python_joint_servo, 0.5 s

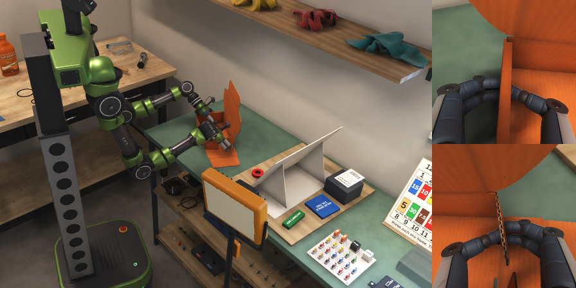R joints -6 12 99 38 -70 84, 669 -106 15, 64 -1 -77, -5 -100 -2, 0, tips 0 -7 128, 12 8 131, -12 9 131. L joints -1 17 91 47 -79 68, 696 116 14, 65 -12 -75, -19 -98 0, 6, tips 0 10 129, 12 -13 130, -12 -13 129. Torso joints 595. Base. Camera -149 -1681 1315, 35 73 -59, 92 -40 5
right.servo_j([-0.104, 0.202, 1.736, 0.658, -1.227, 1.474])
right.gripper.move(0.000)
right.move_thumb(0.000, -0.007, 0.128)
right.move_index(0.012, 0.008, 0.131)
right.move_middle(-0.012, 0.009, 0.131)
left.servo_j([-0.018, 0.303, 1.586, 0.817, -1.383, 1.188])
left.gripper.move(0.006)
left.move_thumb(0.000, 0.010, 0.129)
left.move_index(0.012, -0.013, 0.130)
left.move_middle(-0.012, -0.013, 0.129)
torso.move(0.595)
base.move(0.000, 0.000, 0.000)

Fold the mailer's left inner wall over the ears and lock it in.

right.servo_j([-0.169, 0.224, 1.732, 0.506, -1.182, 1.681])
right.move_middle(-0.012, 0.008, 0.130)
left.servo_j([-0.029, 0.282, 1.615, 0.801, -1.344, 1.181])
left.gripper.move(0.004)
left.move_thumb(0.000, 0.009, 0.128)
torso.move(0.594)
